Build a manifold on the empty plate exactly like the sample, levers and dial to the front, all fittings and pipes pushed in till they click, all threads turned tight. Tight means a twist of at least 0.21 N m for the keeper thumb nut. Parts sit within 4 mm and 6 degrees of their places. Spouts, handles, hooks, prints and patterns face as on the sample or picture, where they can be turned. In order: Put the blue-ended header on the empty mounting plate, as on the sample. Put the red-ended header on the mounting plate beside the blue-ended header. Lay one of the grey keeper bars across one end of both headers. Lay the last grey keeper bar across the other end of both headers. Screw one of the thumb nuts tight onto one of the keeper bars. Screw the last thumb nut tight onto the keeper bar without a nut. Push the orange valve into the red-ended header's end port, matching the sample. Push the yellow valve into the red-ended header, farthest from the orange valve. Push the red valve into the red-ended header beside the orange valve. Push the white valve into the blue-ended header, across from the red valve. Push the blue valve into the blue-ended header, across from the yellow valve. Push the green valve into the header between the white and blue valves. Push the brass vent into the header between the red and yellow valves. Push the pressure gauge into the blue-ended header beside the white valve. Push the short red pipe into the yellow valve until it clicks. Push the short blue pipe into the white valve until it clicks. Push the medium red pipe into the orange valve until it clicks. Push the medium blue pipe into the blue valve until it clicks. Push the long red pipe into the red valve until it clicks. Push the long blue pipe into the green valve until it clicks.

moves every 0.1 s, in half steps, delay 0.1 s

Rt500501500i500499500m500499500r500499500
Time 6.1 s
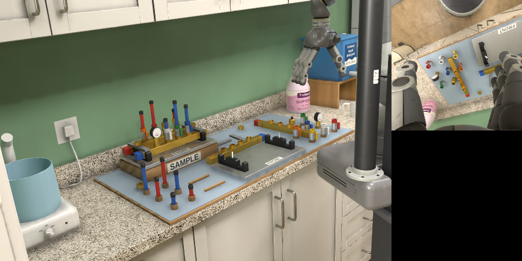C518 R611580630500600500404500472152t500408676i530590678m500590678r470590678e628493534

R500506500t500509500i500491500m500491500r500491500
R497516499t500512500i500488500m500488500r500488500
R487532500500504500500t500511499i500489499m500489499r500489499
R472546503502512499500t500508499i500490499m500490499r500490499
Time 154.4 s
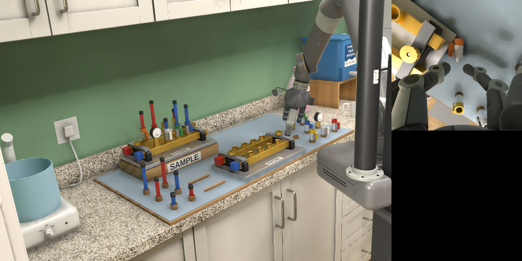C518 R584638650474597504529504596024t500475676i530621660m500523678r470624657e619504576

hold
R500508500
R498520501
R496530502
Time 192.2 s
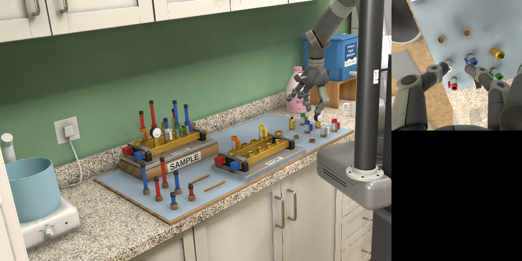C518 R614620660496600505463494593032t500472676i530623658m500527678r470625657e629501571

R592512545499552498500
R583520541501546497500e521520537
R566534534501538497500
R543540523502524499500
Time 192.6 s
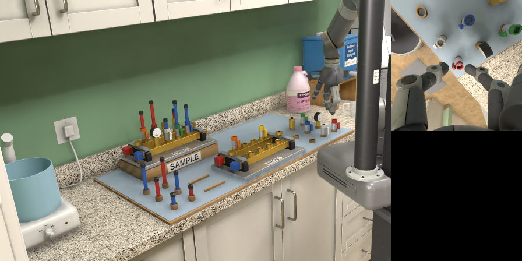C518 R633624669500600505499495600032t500472676i530623658m500527678r470625657e633505579

R519536511502510499500
R505522502
R500510500500500500500
hold
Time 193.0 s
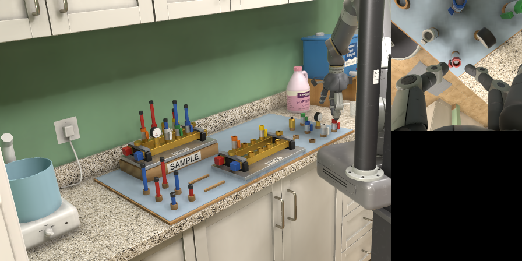C518 R637630672500600505507495600032t500472676i530623658m500527678r470625657e635509584

hold
R499498498
hold
R500502500
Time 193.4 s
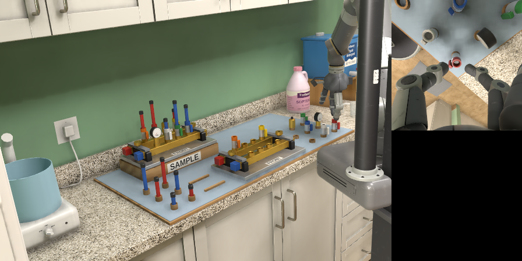C518 R637630671500600505507495600032t500472676i530623658m500527678r470625657e635509584

R498514501
R497524499
R497528499
R500526500
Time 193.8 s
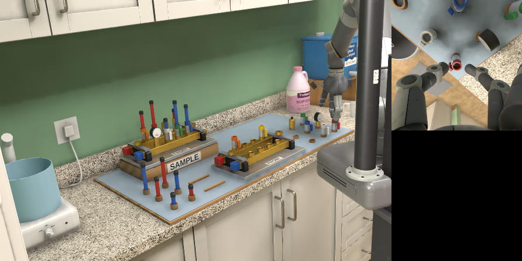C518 R637634671500600505507495600032t500472676i530623658m500527678r470625657e635510586

R500516500
R500506500
hold
hold
Rt500504500m500496500
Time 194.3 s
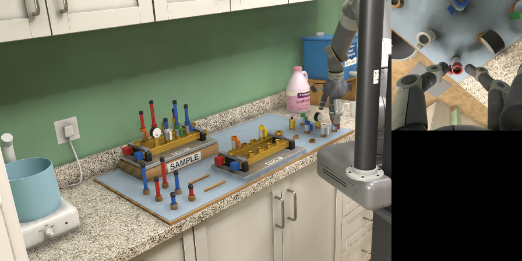C518 R637637672500600505507495600032t500472676i530623658m500527678r470625657e635511587

Rt500511500m500488500
Rt500511500
Rt500504499i500501499m500494498r500499501
Rt500512495i500498501m500480491r500496504
Rt500523488i500495504m500463479r500493506
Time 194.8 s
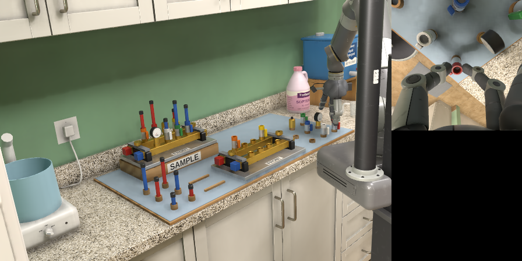C518 R637637672500600505507495600018t500479676i530623658m500520679r470625657e635511587

Rt500530484i500493506m500456473r500491507
R500498500i500494505m500457474r500491507
R500486500t500529485i500495504m500456473r500494504
R500472500t500529486i500495503r500497502
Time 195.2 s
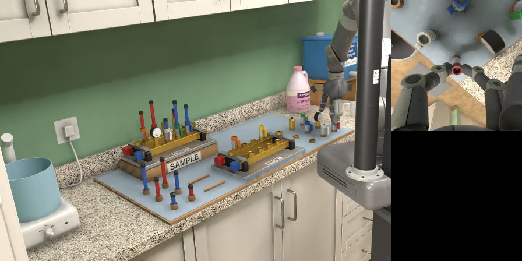C518 R637637671500600505507495600014t500481674i530614666m500518677r470612668e635511587

R496446497
R487426491
R468420481i500502499r500503498
R446426469
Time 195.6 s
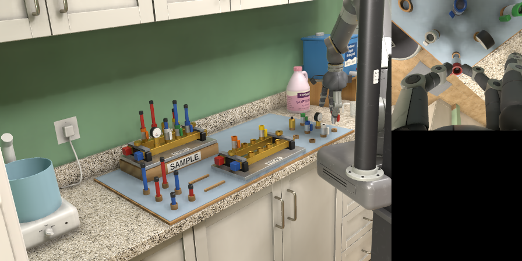C518 R636626671500600505507495600014t500481674i530604673m500518677r470606672e634507582

R427448458
R415470451500500500500
R409484450502500499500
R409490450
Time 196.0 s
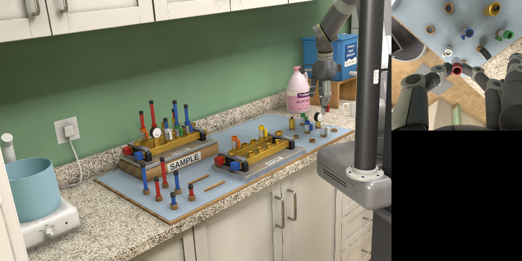C518 R623615664500600506507494600014t500481674i530607671m500518677r470606672e629501570

R409492450
R409492450
R411490449
R410490447500500500500
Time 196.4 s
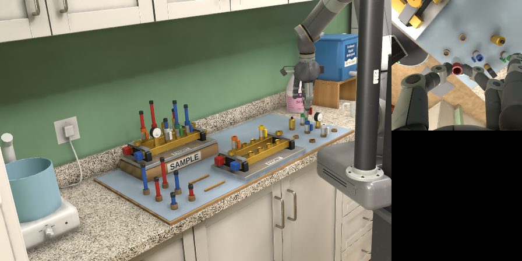C518 R603613653501600507507493600014t500481674i530607671m500518677r470606672e624498562

R408490448
R408492448
R409490450
R411490449
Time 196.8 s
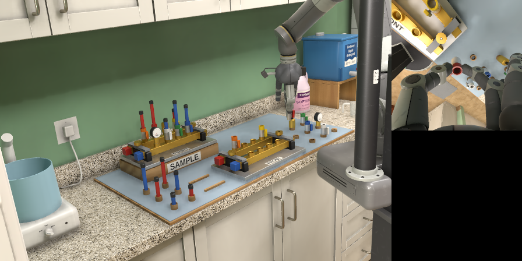C518 R580610640501600507507493599014t500481674i530607671m500518677r470606672e621497557

R411490449501500502500
R409492450
R409492450
R411492449500500500500
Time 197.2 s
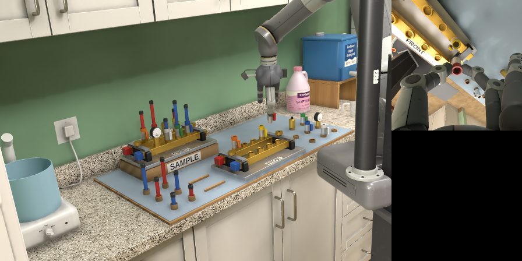C518 R561608629501600508507492599014t500481674i530607671m500518677r470606672e617497555

R411496449
R417508450
R435534465501498502500
R460556478
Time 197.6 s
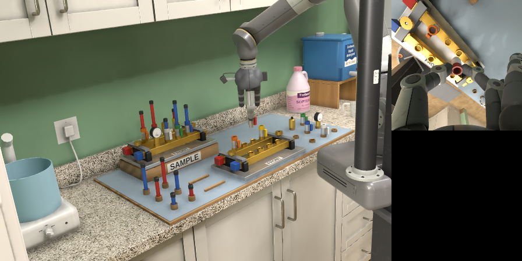C518 R541608617501600508508492599014t500481674i530607671m500518677r470606672e611498556

R481552489
R496534496
R502514499
hold
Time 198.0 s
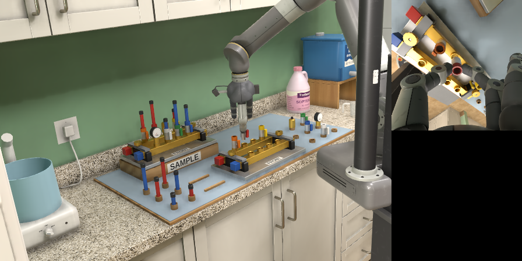C518 R535618615501600508507492599014t500481674i530607671m500518677r470606672e606501560

hold
R501506502496502497500
R501512502495502494500
R499514503496500496500
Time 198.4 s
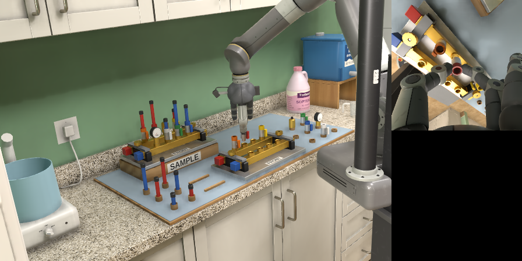C518 R536619614501600507507492599014t500481674i530607671m500518677r470606672e605501561

R500514500
R502516499
R501516497
R501522497
